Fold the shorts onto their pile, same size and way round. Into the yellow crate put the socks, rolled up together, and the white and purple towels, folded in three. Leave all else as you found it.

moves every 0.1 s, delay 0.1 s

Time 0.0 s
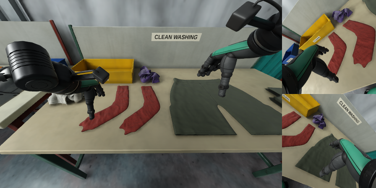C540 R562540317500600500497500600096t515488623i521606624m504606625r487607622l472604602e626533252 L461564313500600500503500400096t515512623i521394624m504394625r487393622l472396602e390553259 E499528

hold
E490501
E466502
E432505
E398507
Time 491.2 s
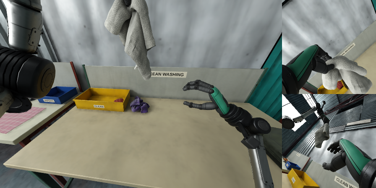C528 R550546332418521552482402511050t515515624i521579626m504579625r488580622l473582609e578608241 L493468350518588545466548419006t518469625i524448626m503449627r487453622l472412610e439513298 E506524

R500500500 Le503500501
R500502501
L500498500
hold
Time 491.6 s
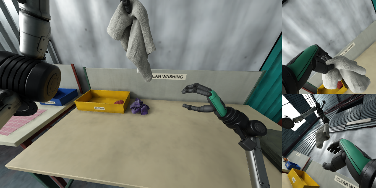C528 R550548333418522552482402512050t515515624i521579626m504579625r488580622l473582609e576607241 L493470351518588544466548419006t518469625i524448626m504450627r487453622l472412610e440515299 E506524

hold
R499498498501501501500 L500498499500502500500
R497499499502501502500e499501495 L499499499500504500500
R495499499503502504500e497502493 L499499500500506500500
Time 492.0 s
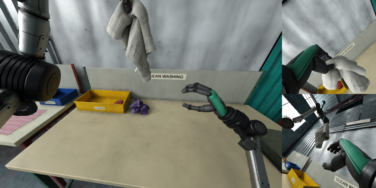C528 R550548333418521553483402511050t515515624i521579626m504579625r488580622l473582609e576607241 L493470351519588544465547419006t518469625i524448626m504450627r487453622l472412610e440515299 E506524

R492499499504503505500e494503491 L499499500501508499500
R491499498505504506500e490505490 L499499500501510499500
R490499498506504506500e490505489 L498499500500511500500
R489499498507504507500e490505489 L498499500500512500500
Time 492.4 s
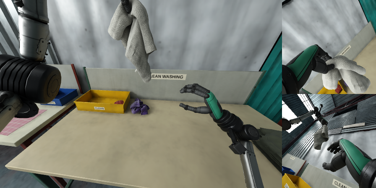C528 R547548333419512558490401506050t515515624i521579626m504579625r488580622l473582609e573609238 L493470351524588542456548424005t518469625i524448626m504450627r487453622l472412610e439516299 E506524

R489499498507504508500e490504489 L499499500500512500500
R489500498507504508500e489504489 L499499500500512500500
R489499498507505507500e487503491 L500499500500512500500
R489500498506505507500e486503492 L500499500500512500500
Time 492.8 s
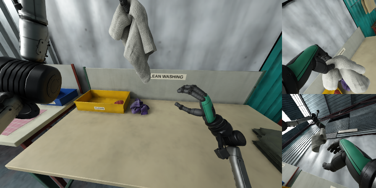C528 R542547332422497563500400496050t515515624i521579626m504579625r488580622l473582609e569610233 L493470351531588537444548433005t519469625i524448626m504451627r487453622l472412610e439517300 E506524

R489499498506504507500e486503493 L499499500500512500500
R489500498506504507500e486502494 L499498500500512500500
R489499499507504508500e485501495 L499499500500512500500
R489500499507504508500e484501496 L499499500500512499500
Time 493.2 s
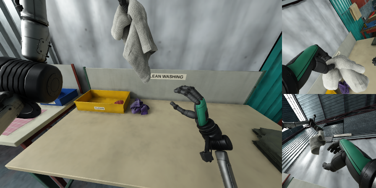C528 R538547332427484567510401487050t515515624i521579626m504579625r488580622l473582609e564611230 L493470351536588531433548443005t520470625i524448626m504451626r487453622l472412610e440517300 E506524

R489500499506504507500e484501497 L499499501501512499500
R488500498506504507500e485501497 L499499501501512500500
R488499498507505507500e485500498 L500499500500512500500
R489499498506504507500e485499499 L500500500500512500500
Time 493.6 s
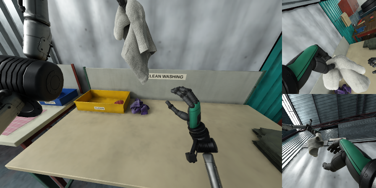C528 R534546331434470569519404478050t515515624i521579626m504579625r488580622l473582609e557612228 L493470351542587525425548456005t521469625i524448626m504452626r487453622l472412610e441516299 E506524

R491499499505504506500e485499500 L500499500500511500500
R492500500505503505500e488499501 L500499500500508500500e499492497
R494500499504502504500e493499501 L500500500500506500500
L499500500500504500500
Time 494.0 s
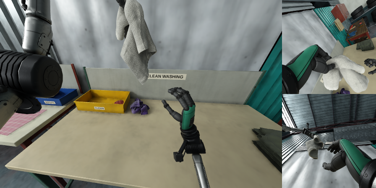C528 R530546331440460569526408469050t515515624i521579626m504579625r488580622l473582609e551611228 L493470351545587519419548466004t521469625i524448626m504452626r487453622l472412610e442513298 E506524

hold
R500499500
hold
L500499500
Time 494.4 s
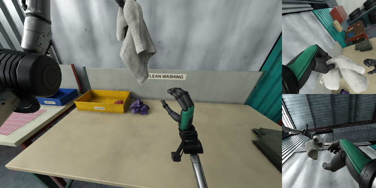C528 R530546331441459569527409468050t515515624i521579626m504579625r488580622l473582609e550611228 L493470351545587518419548468004t522469625i524448626m504452626r487453622l472412610e441512298 E506524

hold
hold
hold
hold
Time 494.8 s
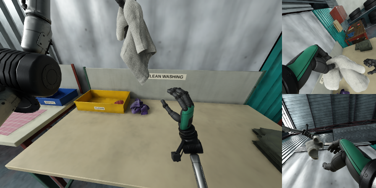C528 R530546331441459569527409468050t515515624i521579626m504579625r488580622l473582609e550611228 L493470351545587518419548468004t522469625i524448626m504452626r487453622l472412610e442512298 E506524

hold
hold
hold
hold
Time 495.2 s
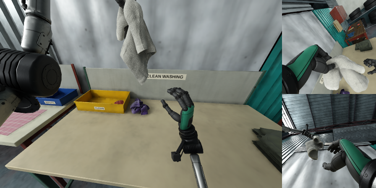C528 R530546331441459569527409469050t515515624i521579626m504579625r488580622l473582609e550611228 L493470351545587518419548468004t522469625i524448626m504452626r487453622l472412610e442512298 E506524

hold
hold
hold
hold
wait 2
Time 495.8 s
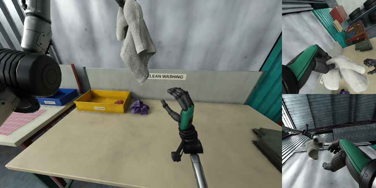C528 R530546331441459569527409469050t515515624i521579626m504579625r488580622l473582609e550611228 L493470351545587518419548468004t522469625i524448626m504452626r487453622l472412610e442512298 E506524

hold
hold
hold
hold
hold
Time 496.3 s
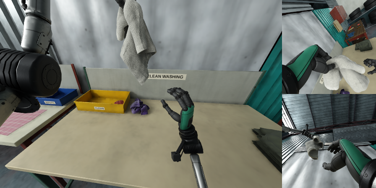C528 R530546331441459569527409469050t515515624i521579626m504579625r488580622l473582609e550611228 L493470351545587518419548468004t522469625i524448626m504452626r487453622l472412610e442512298 E506524

hold
R498496499501500501500t500504500i500495500m500496500r500495500l500495500e501500501
R496491499t500505500m500495500l500494500e504500503
R493485499502499502500t500505500i500494500r500494500l500494500e507500506
R490481499502498502500t500504500i500494500m500495500r500494500l500494500e509500509
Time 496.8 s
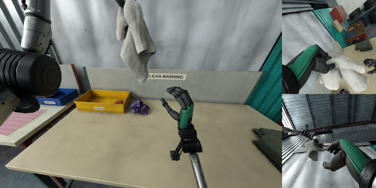C528 R529543331441458569528409468042t515518624i521575626m504575625r488576622l473577609e551611229 L493470351545587518419548468004t522469625i524448626m504452626r487453622l472412610e442512298 E506524

R488477499502497502500t500504500i500494500m500495500r500494500l500495500e509499512
R487475498503497502500t500504500i500494500r500494500l500495500e508498513
R487474498503497503500t500504500i500494500m500495500r500494500l500495500e507497515
R487474498503497503500t500504500i500494500m500496500r500494500l500495500e506497516
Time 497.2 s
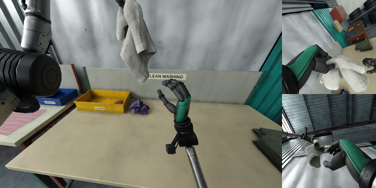C528 R524534330440453565532412466031t515522624i521568626m504570625r488568622l473571609e555611233 L493470351545587518419548468004t522469625i524448626m504452626r487453622l472412610e442512298 E506524

R486474498503497503500t500505500i500494500m500496500r500494500l500495500e504497517
R486474498503497502500t500505500i500494500m500495500r500494500l500495500e501496517
R486474499502497502500t500505500i500494500r500494500l500495500e496495516
R487474498502497503500t500505500i500495500m500495500r500494500l500495500e492494516
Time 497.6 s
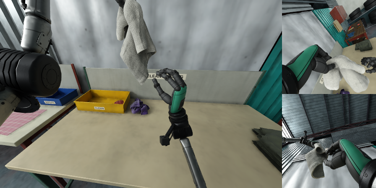C528 R518523329439448560537414464019t515528625i521560626m504564625r488561622l472564609e556609240 L493470351545587518419548468004t522469625i524448626m504452626r487453622l472412610e442512298 E506524

R487474498503498503500t500505500m500495500l500495500e489494516
R487475498503498503500t500505500m500495500e488493516
R488476499503497502500t500505500m500495500
R489478499502497502500t500501500i500499500m499500500
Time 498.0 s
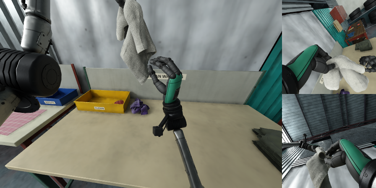C528 R513513329439444556541417462009t515534625i521556626m504559625r488556622l472559609e552607247 L493470351545587518419548468004t522469625i524448626m504452626r487453622l472412610e442512298 E506524

R491483499501498502500t500506498i500496498m500499499
R494488499501499502500t499503500i500500499m500499500
R497494499t500505499i500498499
Rt501508497i500497499m500497499
